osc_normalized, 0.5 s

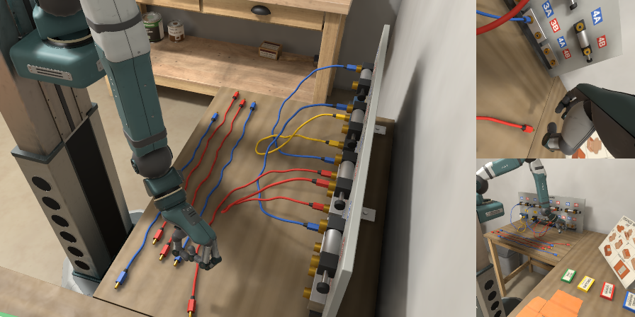R 472 -338 111, -3 -41 -91, 98 -21 6, 12, tips 17 27 107, 18 66 107, 6 43 75. Base. Camera 694 -741 874, -21 67 -71, 95 30 0

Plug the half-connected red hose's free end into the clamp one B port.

[-0.009, -0.158, -0.308, -0.309, 0.126, 0.264, 0.75, 0.000, 0.000, 0.000, 0.000, 0.000, 0.000, 0.000, 0.000, 0.000, 0.000, 0.000, 0.000]
